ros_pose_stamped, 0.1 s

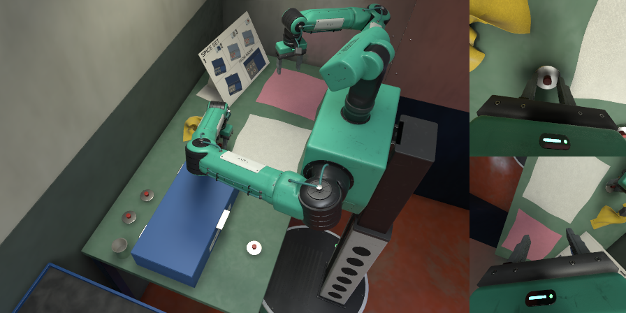R 342 -404 1180, -1 0 -100, 76 65 -1, 73. L 553 -168 877, -1 0 -100, -100 -1 1, 38. Base. Camera 84 794 2135, 24 -57 -78, -93 -37 -1
right_pose: {position: {x: 0.3424, y: -0.4037, z: 1.1803}, orientation: {x: -0.421, y: -0.907, z: 0.000, w: 0.006}}
right_gripper: {position: 0.0725}
left_pose: {position: {x: 0.5525, y: -0.1683, z: 0.8768}, orientation: {x: 0.710, y: -0.705, z: -0.003, w: 0.001}}
left_gripper: {position: 0.0382}
base: {forward: 0.0000, left: 0.0000, turn_left: 0.000}

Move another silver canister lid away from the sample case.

right_pose: {position: {x: 0.3425, y: -0.4037, z: 1.1803}, orientation: {x: -0.421, y: -0.907, z: 0.001, w: 0.006}}
left_pose: {position: {x: 0.5530, y: -0.1680, z: 0.8790}, orientation: {x: 0.710, y: -0.705, z: -0.002, w: 0.001}}
base: {forward: -0.0001, left: -0.0001, turn_left: 0.000}
